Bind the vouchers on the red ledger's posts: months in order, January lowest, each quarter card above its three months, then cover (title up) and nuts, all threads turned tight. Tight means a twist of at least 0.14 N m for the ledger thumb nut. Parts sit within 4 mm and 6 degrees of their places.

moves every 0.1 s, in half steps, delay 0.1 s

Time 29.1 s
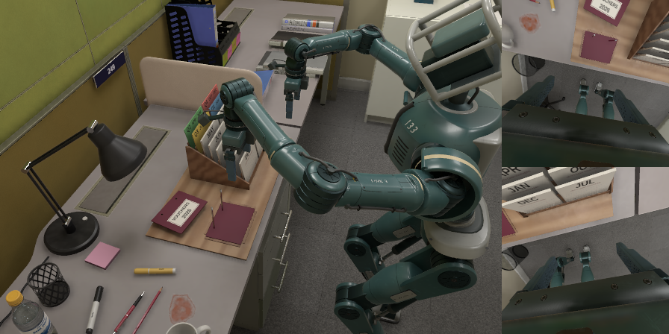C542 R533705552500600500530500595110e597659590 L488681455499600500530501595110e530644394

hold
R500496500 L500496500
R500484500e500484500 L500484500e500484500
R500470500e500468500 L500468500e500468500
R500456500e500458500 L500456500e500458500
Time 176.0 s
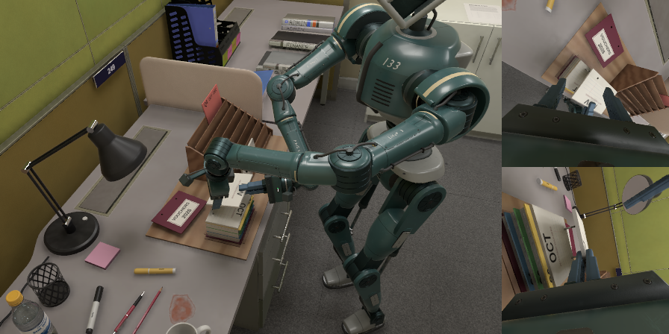C542 R486729474401512496488401504005e520677537 L468707453484594530479467592070e547647410

R492518477503498505500e525528486
R496514493e512516497
hold
hold
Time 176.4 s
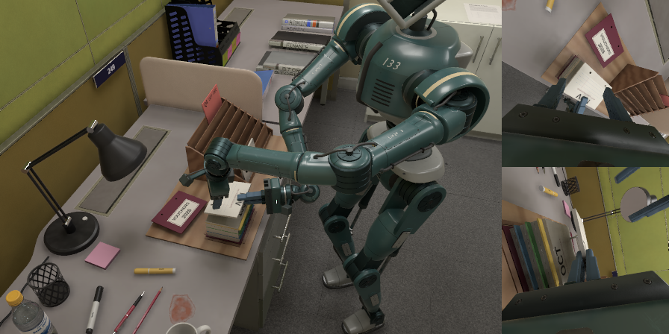C542 R485732469400508496492400502005e527682531 L468707454484594530479467592070e547647410

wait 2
R500502500
R500506502499500496500
R500510502499500494500
R498514500499500494500
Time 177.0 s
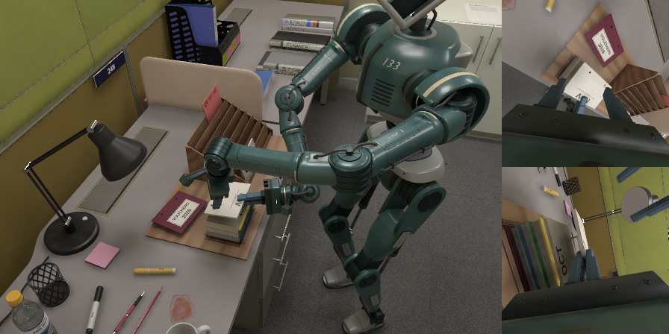C542 R485732470401509495491400502005e527682531 L468707453484594530479467592070e547647410

R500518500499500494500
R500520500498500492500
R498518500498500492500
R498518500498500492510
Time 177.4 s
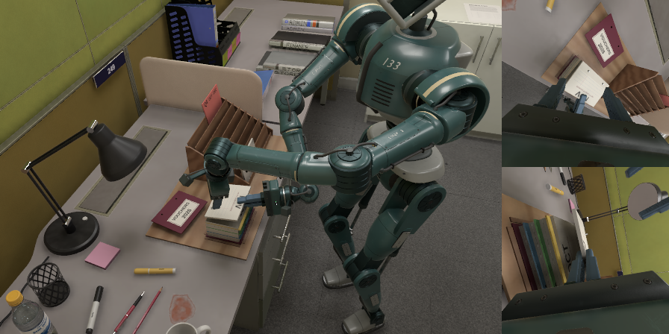C542 R485736470401514495486401503005e527684532 L468707453484594530479467592070e547647410

R500510500499500496508
hold
hold
hold
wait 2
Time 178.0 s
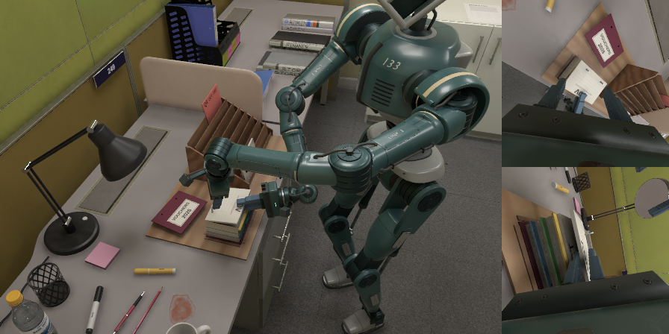C542 R485738470402517495483402504013e528684532 L468707453484594530479467592070e547647410

hold
R514500499
R531498499
R546488503500500498500
R549478515499500494500
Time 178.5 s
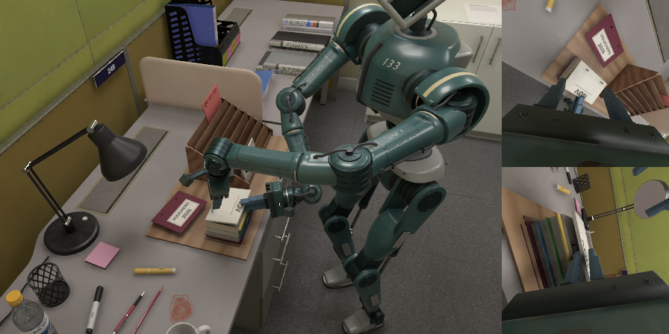C542 R489738470402517495482402504013e528685532 L468707453484594530479467592070e547647410

R534474531495500487500
R515478546493502479500e461476551
R500486551491502471500
R494494551490502467500
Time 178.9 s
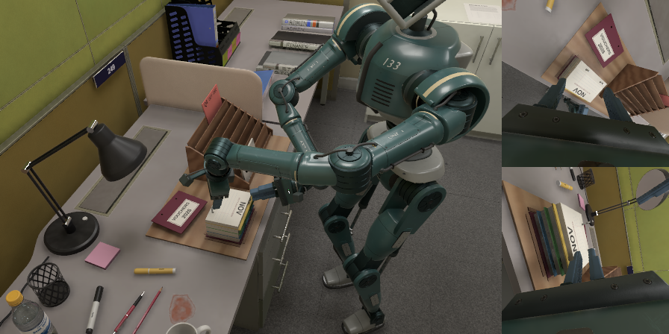C542 R496733477404529494471405508013e523682539 L468707454484594530479467592070e547647410

R490498552490500465500
R489498550489500464500
R491498549489500464500
R494498551490500465500e484468580
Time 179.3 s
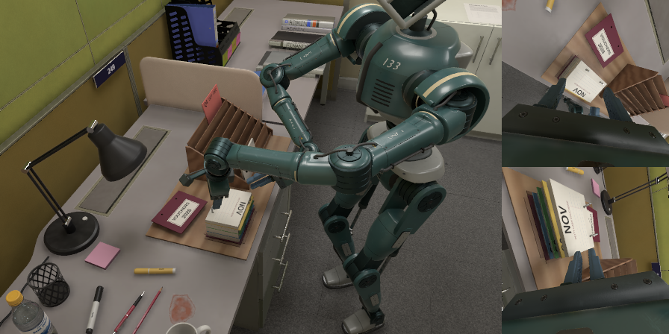C542 R494732488416553491446417515013e516677556 L468707454484594530479467592070e547647410

R494498551490502465500
R493498549489502464500
R495496548489500464500
R496496550489500464500
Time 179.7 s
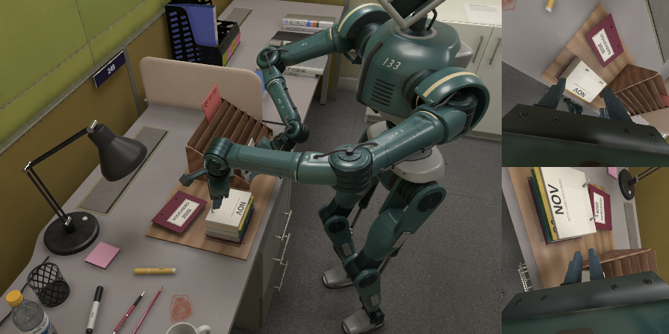C542 R493732499432573487427435521013e514670574 L468707453484594530479467592070e547647410

R496496550489500464500
R495494548489500464500
R495494548490500465500
R497494548490500465500e517460560
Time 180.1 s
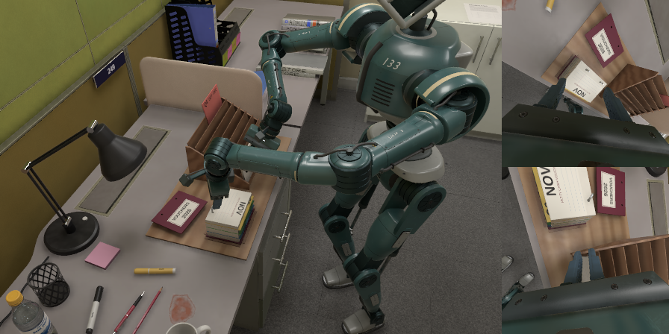C542 R492730509454587481412459526013e516663591 L468707454484594530479467592070e547647410

R498494550489500464500
R498492550489500464500
R496492550489500464500
R497492548489500464500
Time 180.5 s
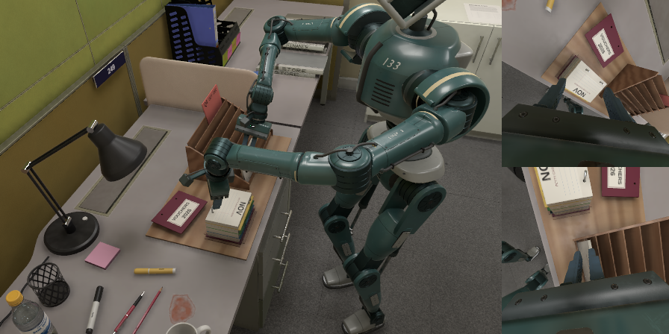C542 R491729520478594473405486528013e520656603 L468707453484594530479467592070e547647410

R497494546490500465500
R501500545492500469500
R500506535494500477500
R499510523497500486500
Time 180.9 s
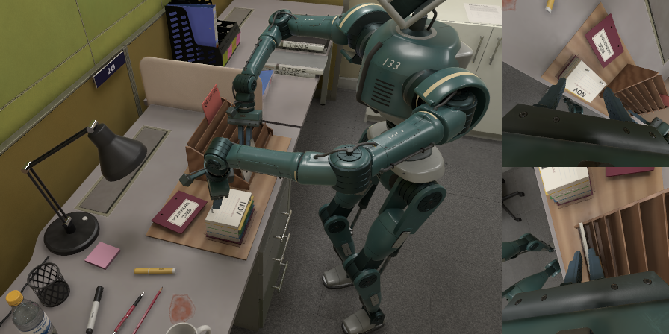C542 R491728530500594467405510529013e525653610 L468707454484594530479467592070e547647410

R500506510499500494500
R501502504
hold
hold
R504514499
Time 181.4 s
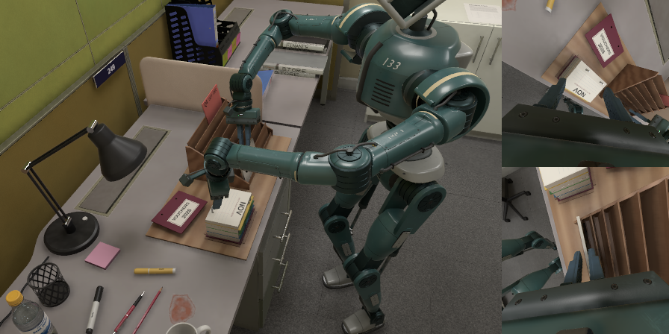C542 R491729532504594466405515528013e526653611 L468707453484594530479467592070e547647410

R507528496
R509538496500500498500
R507538496499500496500
R508532498499500494500
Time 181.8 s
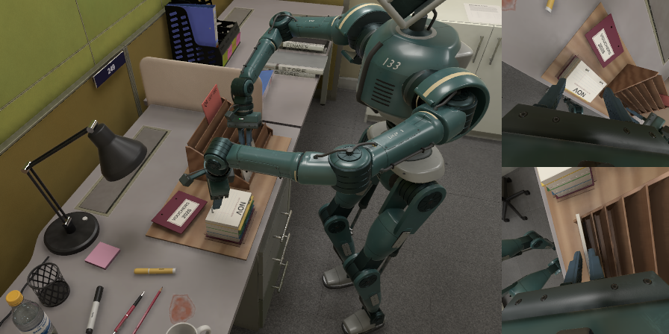C542 R492734531505594466405515528013e526655610 L468707453484594530479467592070e547647410

R506524499499500494500
R504512499
hold
R500500500
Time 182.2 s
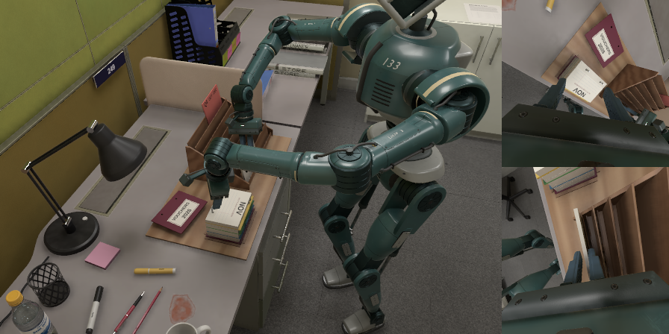C542 R493739531508593465406519528013e525658609 L468707454484594530479467592070e547647410

R500500500500500500487
hold
hold
hold
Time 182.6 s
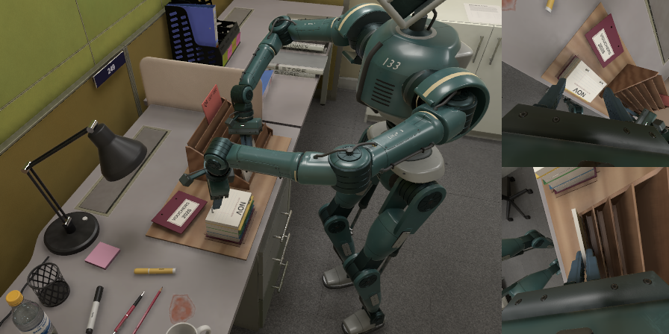C542 R493739531508593465406519528006e525658609 L468707454484594530479467592070e547647410

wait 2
R496484501
R496466501
R500444498501500506500
R506432490502500510500e504466516
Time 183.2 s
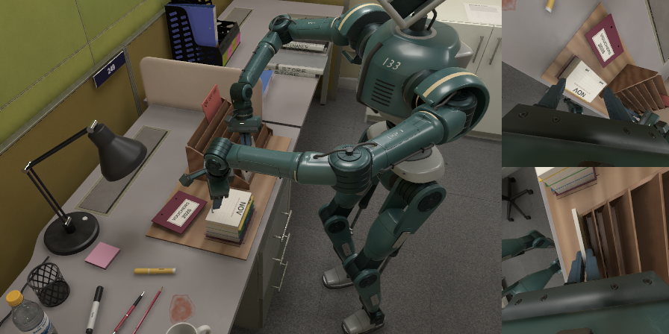C542 R493736531508593465406519528005e525657609 L468707454484594530479467592070e547647410

R514436480504500517500
R521450468509500527500
R517468459509500531500
R507476451510500535500
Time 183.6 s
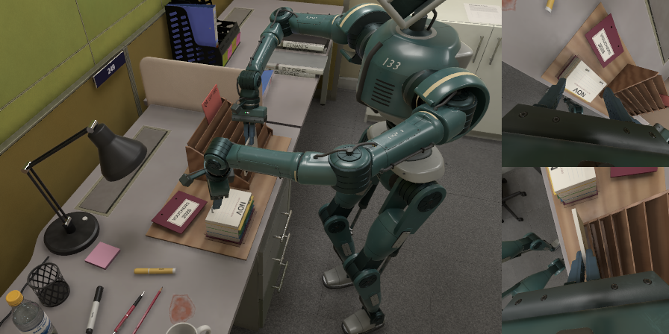C542 R495723527495595468404505529005e526651611 L468707454484594530479467592070e547647410

R500482451510500535500
R498482451511500536500
R496486450511500536500
R496488450510500535500
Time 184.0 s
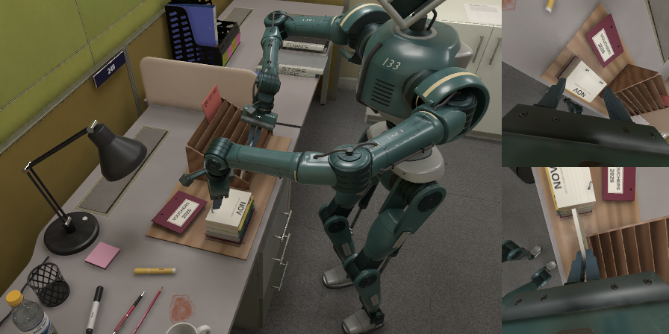C542 R496719517471593476407478528005e520652603 L468707453484594530479467592070e547647410

R496492451510500535500
R495496452511500536500e470514427
R495500452511498536500
R495502452511498536500
